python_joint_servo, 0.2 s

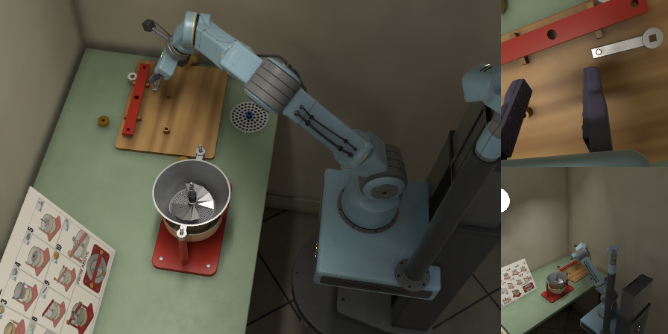R joints -9 43 -53 89 56 55 100, 669 -229 136, 56 -6 -83, -11 -99 0, 47. Torso joints 400. Base. Camera 324 932 1473, 4 -55 -84, -99 -13 4
arm.servo_j([-0.150, 0.745, -0.930, 1.557, 0.970, 0.952, 1.750])
arm.gripper.move(0.047)
torso.move(0.400)
base.move(0.000, 0.000, 0.000)

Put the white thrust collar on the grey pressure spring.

arm.servo_j([-0.040, 0.853, -0.874, 1.388, 0.984, 1.003, 1.735])
